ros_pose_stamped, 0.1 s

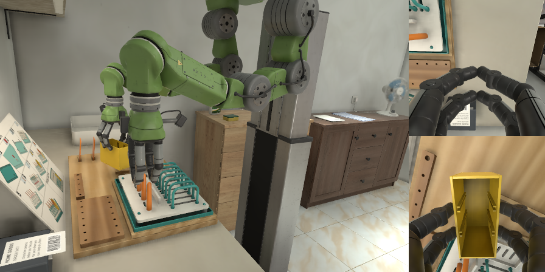R 497 -190 933, 1 0 -100, -90 -44 -1, 51, tips 19 -33 147, 18 33 146, -18 33 147, -18 -33 146. L 512 288 1015, 0 0 -100, 1 100 0, 0, tips 19 6 146, 18 -7 146, -18 -6 146, -18 7 146. Base. Camera 653 816 1274, -45 -85 -28, -89 45 7
right_pose: {position: {x: 0.4968, y: -0.1897, z: 0.9329}, orientation: {x: -0.847, y: 0.531, z: -0.003, w: 0.004}}
right_gripper: {position: 0.0508}
right_thumb: {thumb_x: 0.0187, thumb_y: -0.0333, thumb_z: 0.1466}
right_index: {index_x: 0.0184, index_y: 0.0335, index_z: 0.1464}
right_middle: {middle_x: -0.0184, middle_y: 0.0334, middle_z: 0.1467}
right_ring: {ring_x: -0.0184, ring_y: -0.0335, ring_z: 0.1464}
left_pose: {position: {x: 0.5121, y: 0.2877, z: 1.0148}, orientation: {x: 0.005, y: 1.000, z: -0.002, w: 0.001}}
left_gripper: {position: 0.0000}
left_thumb: {thumb_x: 0.0187, thumb_y: 0.0064, thumb_z: 0.1461}
left_index: {index_x: 0.0184, index_y: -0.0066, index_z: 0.1461}
left_middle: {middle_x: -0.0184, middle_y: -0.0064, middle_z: 0.1462}
left_ring: {ring_x: -0.0184, ring_y: 0.0066, ring_z: 0.1459}
base: {forward: 0.0000, left: 0.0000, turn_left: 0.000}

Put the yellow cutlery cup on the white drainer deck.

right_pose: {position: {x: 0.4696, y: -0.1885, z: 0.9384}, orientation: {x: -0.891, y: 0.455, z: 0.000, w: -0.001}}
right_gripper: {position: 0.0358}
right_thumb: {thumb_x: 0.0187, thumb_y: -0.0212, thumb_z: 0.1440}
right_index: {index_x: 0.0184, index_y: 0.0160, index_z: 0.1428}
right_middle: {middle_x: -0.0184, middle_y: 0.0159, middle_z: 0.1430}
right_ring: {ring_x: -0.0184, ring_y: -0.0166, ring_z: 0.1428}
left_pose: {position: {x: 0.5118, y: 0.2879, z: 1.0150}, orientation: {x: 0.005, y: 1.000, z: -0.001, w: 0.001}}
left_thumb: {thumb_x: 0.0189, thumb_y: 0.0043, thumb_z: 0.1449}
left_index: {index_x: 0.0184, index_y: -0.0038, index_z: 0.1448}
left_middle: {middle_x: -0.0184, middle_y: -0.0025, middle_z: 0.1443}
left_ring: {ring_x: -0.0184, ring_y: 0.0035, ring_z: 0.1446}
base: {forward: 0.0001, left: 0.0000, turn_left: 0.000}
